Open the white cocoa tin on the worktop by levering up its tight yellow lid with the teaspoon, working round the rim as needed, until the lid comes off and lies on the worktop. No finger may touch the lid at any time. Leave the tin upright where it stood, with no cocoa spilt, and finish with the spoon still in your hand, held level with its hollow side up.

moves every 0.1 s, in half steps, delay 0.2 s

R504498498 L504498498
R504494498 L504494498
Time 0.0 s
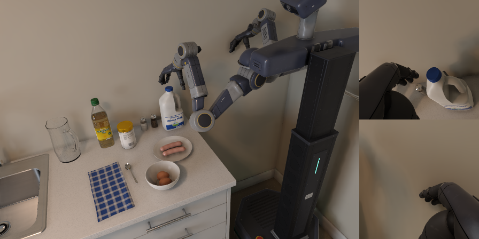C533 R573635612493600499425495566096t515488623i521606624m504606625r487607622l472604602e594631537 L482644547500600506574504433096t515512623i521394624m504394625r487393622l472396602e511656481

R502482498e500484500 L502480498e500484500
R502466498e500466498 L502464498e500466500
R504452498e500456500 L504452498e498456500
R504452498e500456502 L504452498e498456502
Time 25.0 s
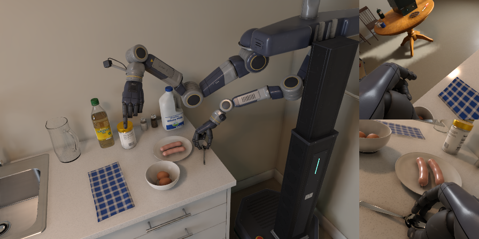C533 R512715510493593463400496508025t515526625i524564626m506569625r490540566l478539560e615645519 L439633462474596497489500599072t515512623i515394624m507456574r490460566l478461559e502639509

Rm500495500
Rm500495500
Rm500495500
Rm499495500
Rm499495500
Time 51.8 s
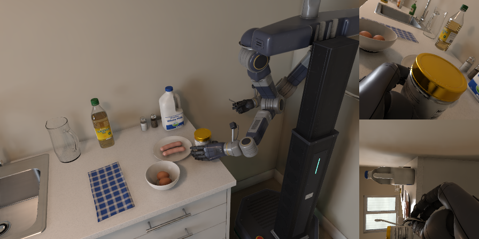C533 R567706588452462421415542531000t515540622i523553624m505547624r490543556l478542551e624668562 L511706501460547578590506543096t515514622i522395624m504394625r488393622l472396603e600674532

hold
hold
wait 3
L504498496
L514490477
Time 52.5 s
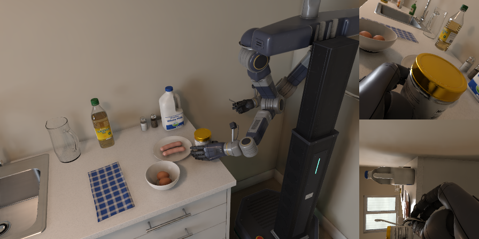C533 R567706588452462421415542531000t515540622i523553624m505547624r490543556l478542551e624668562 L511706501460547578590506543096t515512623i522396625m504394625r488393622l473399604e600674532

L523482456e470514496
L528476448500498500500
L526470450498496498500
L521458455496492496500
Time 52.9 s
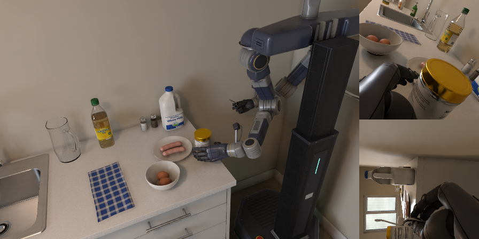C533 R567706588452462421415542531000t515540622i523553624m505547624r490543556l478542551e624668562 L514703495460548578590506543096t515512623i522396625m504394625r488393622l473399604e596675531

L517448461496488496500
R502498500 L512438467496486494500
L506432472495482492500
L496426478493478489500
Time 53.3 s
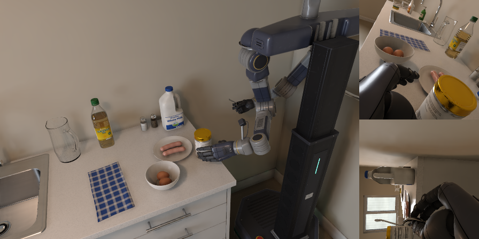C533 R567706588452462421415542531000t515540622i523553624m505547624r490543556l478542551e624668562 L518694485456551574587504549096t515512623i522396625m504394625r488393622l473399604e591677530

L483424483491476487500
L467428486491474487500
L455434487493474487500
L441442488493474487500
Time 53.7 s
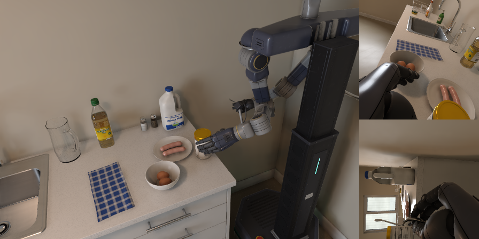C533 R567706588452462421415542531000t515540622i523553624m505547624r490543556l478542551e624668562 L515678480449560562577500563096t515512623i522396625m504394625r488393622l473399604e590678530

R496498494502498500500 L429452489493476487500
R474492468512494499500 L418462490493476487500
R448484442524490498500 L413468488493474485500
R437480429530488496500 L409470488491474485500
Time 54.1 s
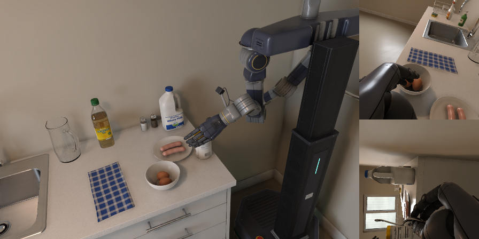C533 R566706587453464419415542531000t515540622i523553624m505547624r490543556l478542551e624668562 L501666477445568548564497577096t515512623i522396625m504394625r488393622l473398604e578681525

R437480427532488496500 L407470487491476485500
R439480430530488496500 L409470490493476485500e392476496
R443482432528488498500 L411470490493474485500e402470499
R449486434526490498500 L413470488491474485500
